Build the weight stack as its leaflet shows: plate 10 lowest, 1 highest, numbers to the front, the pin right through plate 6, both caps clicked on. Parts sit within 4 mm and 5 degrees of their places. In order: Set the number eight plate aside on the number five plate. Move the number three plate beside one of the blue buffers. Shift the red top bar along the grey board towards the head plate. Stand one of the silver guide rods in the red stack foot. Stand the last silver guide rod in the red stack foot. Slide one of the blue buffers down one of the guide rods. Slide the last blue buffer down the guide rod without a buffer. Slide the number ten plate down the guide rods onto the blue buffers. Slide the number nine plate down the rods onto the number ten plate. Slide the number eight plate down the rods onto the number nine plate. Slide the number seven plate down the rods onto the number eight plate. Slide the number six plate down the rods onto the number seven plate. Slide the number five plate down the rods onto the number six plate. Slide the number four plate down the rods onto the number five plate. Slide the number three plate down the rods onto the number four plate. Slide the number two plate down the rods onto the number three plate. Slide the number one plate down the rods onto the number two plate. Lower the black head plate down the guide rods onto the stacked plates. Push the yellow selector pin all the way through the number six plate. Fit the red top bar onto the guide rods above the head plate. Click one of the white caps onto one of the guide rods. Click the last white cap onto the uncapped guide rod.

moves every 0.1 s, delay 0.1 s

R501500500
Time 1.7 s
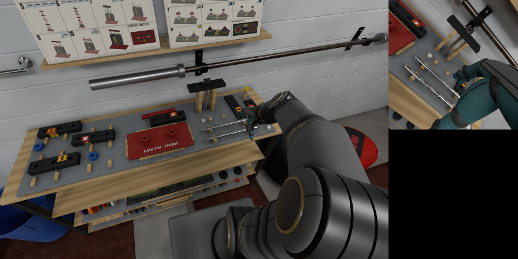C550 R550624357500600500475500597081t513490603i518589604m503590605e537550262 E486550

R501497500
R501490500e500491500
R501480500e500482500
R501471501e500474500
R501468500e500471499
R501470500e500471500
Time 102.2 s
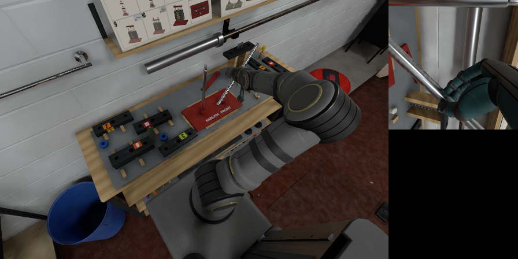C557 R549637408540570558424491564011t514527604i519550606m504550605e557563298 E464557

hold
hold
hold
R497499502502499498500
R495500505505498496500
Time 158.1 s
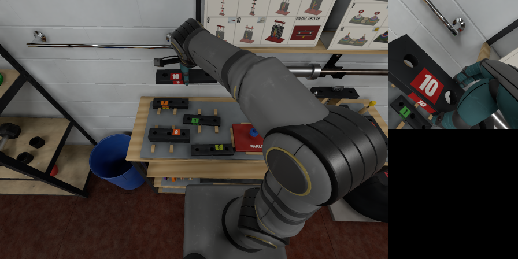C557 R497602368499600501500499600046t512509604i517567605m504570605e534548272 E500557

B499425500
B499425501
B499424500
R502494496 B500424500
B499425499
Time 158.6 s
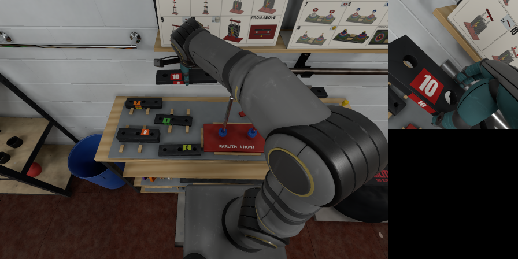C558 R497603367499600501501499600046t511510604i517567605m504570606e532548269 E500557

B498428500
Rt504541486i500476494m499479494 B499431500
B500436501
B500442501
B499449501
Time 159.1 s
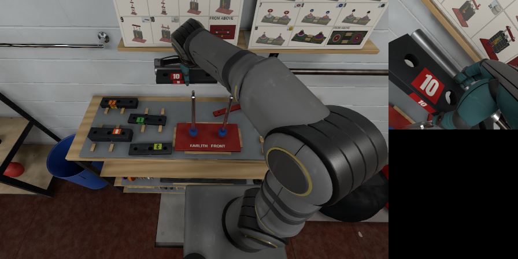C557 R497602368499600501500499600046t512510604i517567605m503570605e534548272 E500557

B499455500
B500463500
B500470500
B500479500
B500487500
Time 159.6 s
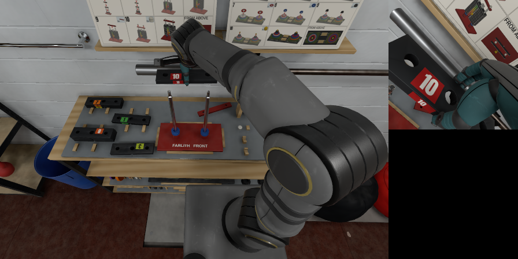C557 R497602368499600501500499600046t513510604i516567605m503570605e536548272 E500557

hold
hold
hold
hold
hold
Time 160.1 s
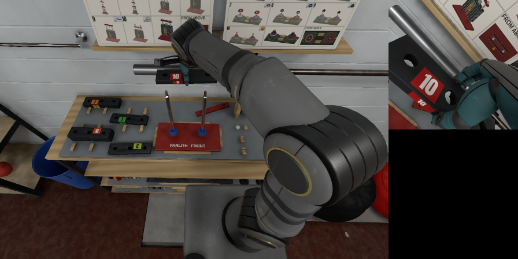C557 R497602368500600501500499600046t513510604i516567605m503570605e538548272 E500557

R499491501499502500500
R496488502498503500500
R496491499499502500500
R498497495
R501500493501499501500
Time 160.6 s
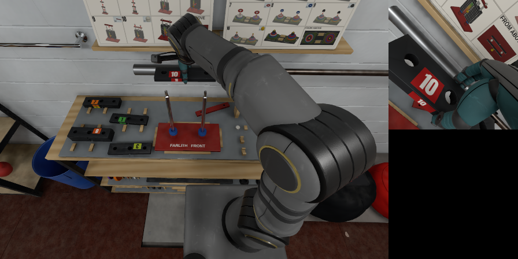C557 R496601368500600500502500600046t513510604i516567605m503570605e536548272 E500557

hold
hold
hold
hold
hold
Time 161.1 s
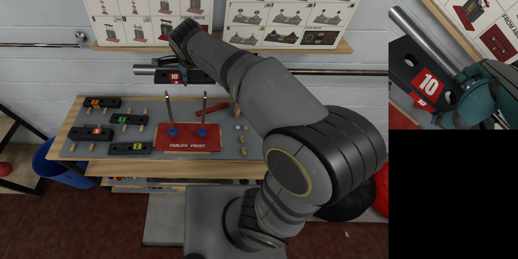C557 R496602367499600501501499600046t513510604i516567605m503570605e537548272 E500557

Rt501541486i501475494
hold
R502495498
R503495498
hold
hold
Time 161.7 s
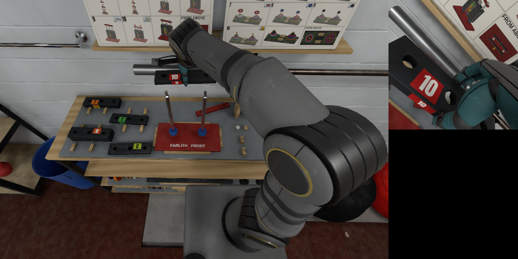C557 R496602367499600501501499600046t512509604i517566605m503570605e537548272 E500557

hold
hold
R500503494501503499500
R500511490502505499500
R499518488503506499500
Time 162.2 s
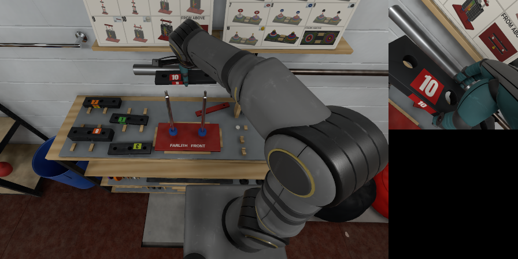C557 R496603366499600501503499600046t511509604i517566605m503570605e538548271 E500557

R500519490503505499500
R501520494
R501521496
R501526498
R501529498
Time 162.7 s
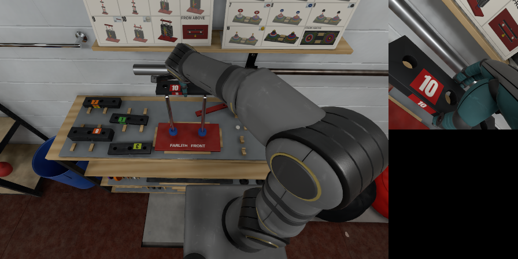C557 R496612364501600504508496600046t511509604i517566605m503570605e538548271 E500557

R501530499
R501526499
R502517499t504541486i500476494
R502507498
hold
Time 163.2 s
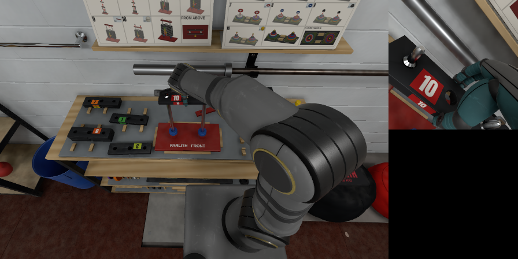C557 R496624364501600504508496600046t512509604i517566605m503570605e534548273 E500557

hold
hold
R501506499
R501518499
R501534499
R501546499
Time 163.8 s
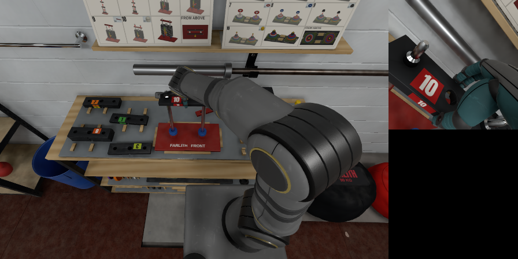C557 R496627364501600504508496600046t512509604i517566605m503570605e532549273 E500557

R501557499
R502565499e449521514
R502569498e441529514
R502569498e437537513
R502563498e442541510
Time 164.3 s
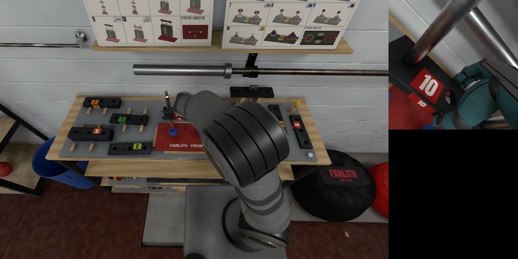C557 R496647364501600503508496600046t512510604i517566605m503570605e516554278 E500557

R503555499
R502542499
R502531499
R502522499
R502516499
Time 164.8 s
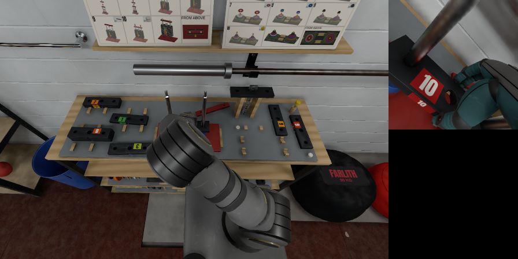C557 R496673364501600504508496600046t512510604i517566605m503570605e497569282 E500557

R502509499
hold
hold
hold
hold
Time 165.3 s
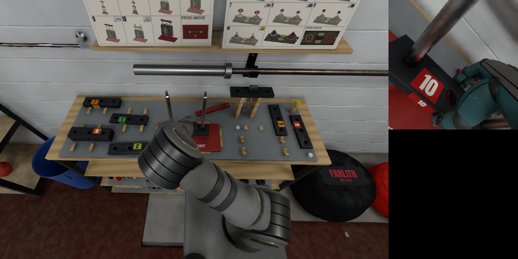C557 R496678364501600504508496600046t512509604i517566605m503570605e493574282 E500557

R501498499t501522496i500487498m500489498
Rt501500500i500499500m500499500
Rt500499500i500501500m500501500
R501498499t500499500i500502500m500502500
Rt500499500i500501500m500502500
Rt500499500i500502500m500503500
Rt500493500i500508500m500508500
Rt500491500i501513500m500510500
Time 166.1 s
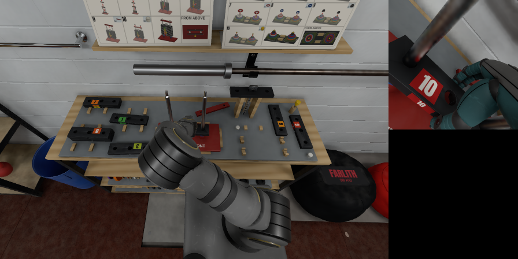C557 R496678364501600504508496600053t513505604i517570605m503573606e493574283 E500557

Rt500494500i501509500m500506500
Ri501503500m500501500
Ri500499500
hold
Rt500501501
hold
Rt500501500
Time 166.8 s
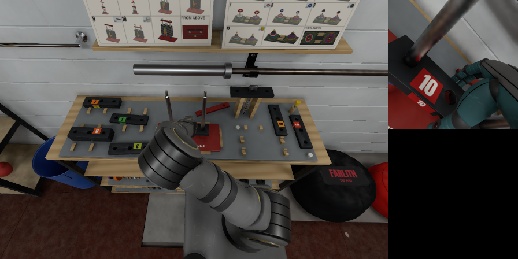C557 R496678364501600504508496600069t512498604i518580605m503580606e493574283 E500557

hold
hold
hold
hold
R500499501
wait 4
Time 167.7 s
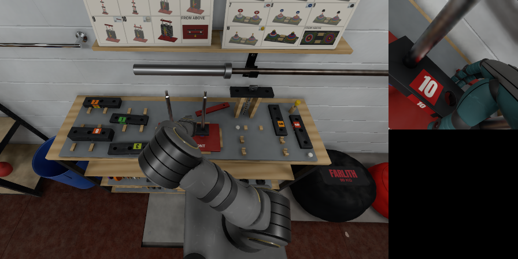C557 R496678364501600504508496600068t512499604i518580605m503580606e493574283 E500557

R501491498
R501483495
R500477488
R500478480
R500483470
R501488463
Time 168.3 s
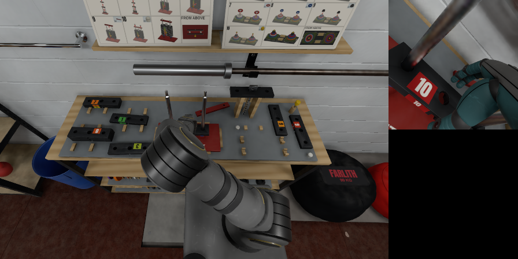C557 R496673362501600504508496600068t512499604i518580605m503580606e496570280 E500557

R505492464500501500500
R512494468499503500500
R522496475499506500500
R533497480499509500500
R546498485499512499500
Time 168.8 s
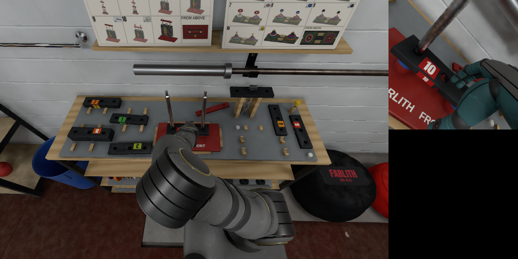C557 R498669349501600504510496599068t512499604i518580605m503580606e498565268 E500557

R557498489499515499500
R566498494498519498500
R572498498498522497500
R574499501498525496500
R574500504498526496500
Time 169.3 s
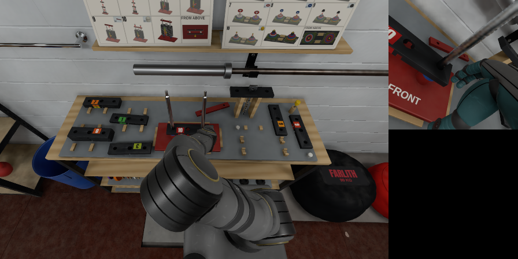C557 R519669345503600502530498595068t512499604i518580605m503580606e500563268 E500557

R573501507499526496500
R572501509499526497500
R571501511500526497500
R571501512500527497500
R571502513501527498500
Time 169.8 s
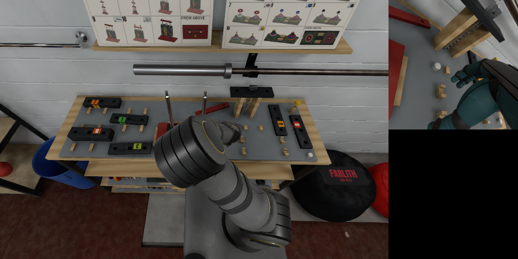C557 R548669348507600498561497579068t512499604i518580605m503580606e503564282 E500557

R571502514501527499500e527507547
R572502515502527500500e535506547
R573502515502526500500
R574501516503526501500
R575501516503526502500
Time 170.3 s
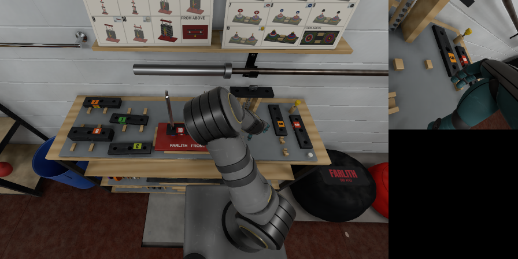C557 R572670353507600496583496555068t512499604i518580605m503580606e514567301 E500557

R576501517503525503500
R577501516503524503500
R577501516503522503500
R576500515503521503500
R571499514503518502500
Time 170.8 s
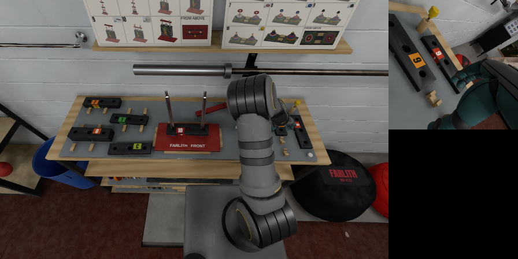C557 R604671360503600498598498521068t512499604i518580605m503580606e535571314 E500557

R565499512502515502500
R553499509501511501500
R542499507501508501500
R526499504501505500500
hold
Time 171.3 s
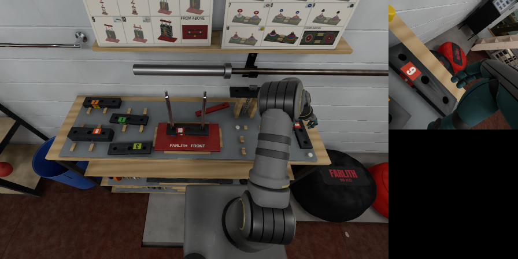C557 R627671365500600499600500501068t512499604i518580605m503580606e553579319 E500557

hold
hold
hold
hold
R506506503
R512514507
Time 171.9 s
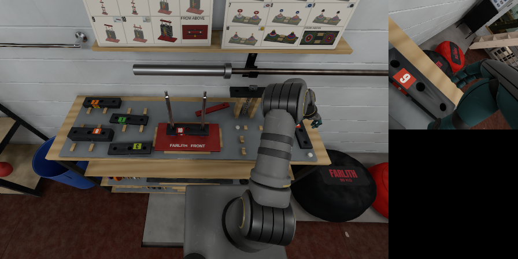C557 R630671366500600500600500499068t512499604i518580605m503580606e555581320 E500557

R519525512
R524532514
R524537514
R521539511501499500500
R515536508
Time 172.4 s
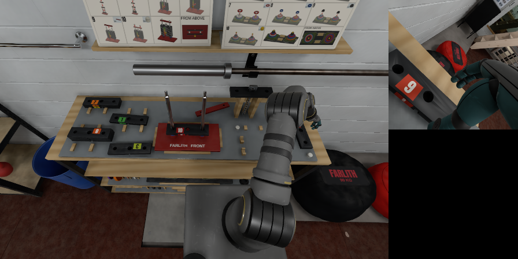C557 R638681370500600500600500499068t512499604i518580605m503580606e562591323 E500557

R509532504
R504526502
R502522500
hold
R501508499
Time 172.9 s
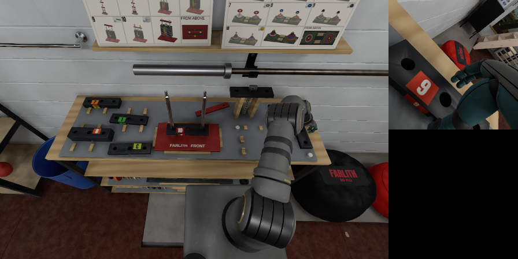C557 R640693372500600500600500500068t512499604i518580605m503580606e566603324 E500557

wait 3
R500499500
hold
Rt500504500i500498500m500498499
Rt500509500i500492500m500492499
Rt500513500i500488500m500489500
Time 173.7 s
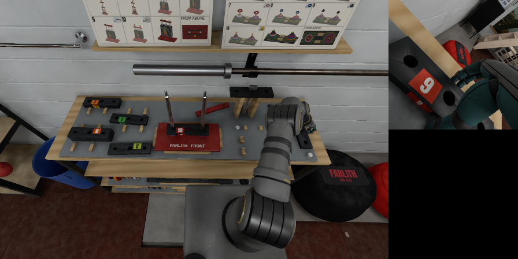C557 R640694372500600501600500500065t513501604i518579605m503579605e567604324 E500557

Rt500513500i500489500m500488500
Rt500499500i500489500m500503500
Rt500508500i500496500m500499500
Rt502525496i500487498m501494499
Rt503541490i500478496m501486498
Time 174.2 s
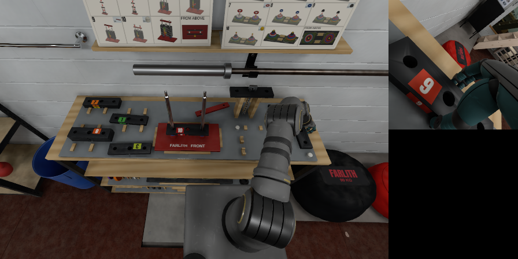C557 R640694372501600501600499499053t513506604i518570606m503573605e566604324 E500557

Rt503543487i499474494m500486497
Rt503543486i499472493m500484497
Ri500471493
hold
hold
hold
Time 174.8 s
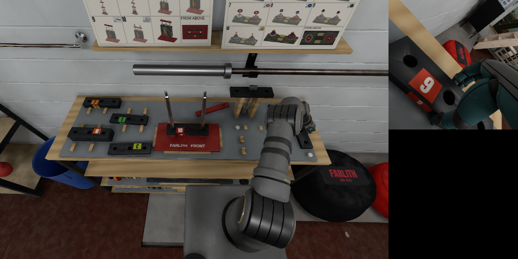C557 R640694372500600500600500499049t513509605i518569605m504571605e567604324 E500557

R501495500
R501491500
R501484500
R501476500
R497467499500498500500
R492457499500496500500
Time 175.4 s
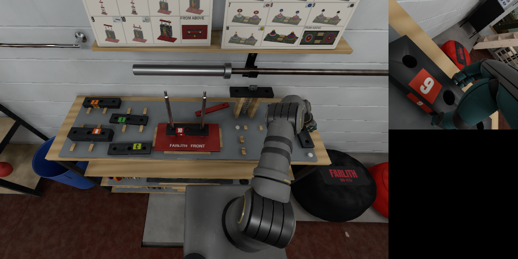C557 R640691372500600500600500500049t512509605i519569605m504571605e566602324 E500557

R484448500500492500500e489453491
R477440501500489501500
R470436501500485501500
R465434501499483501500
R461434502499480501500
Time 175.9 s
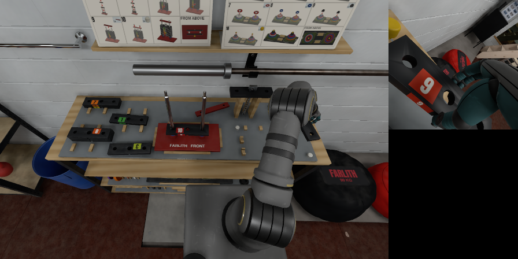C557 R633672372500600500599500512049t512509605i519569605m504571605e561585320 E500557

R458435502498478501500t505543485i498472493
R455436502498477502500
R452438502498476502500
R449441503499475502500
R447444504499474502500
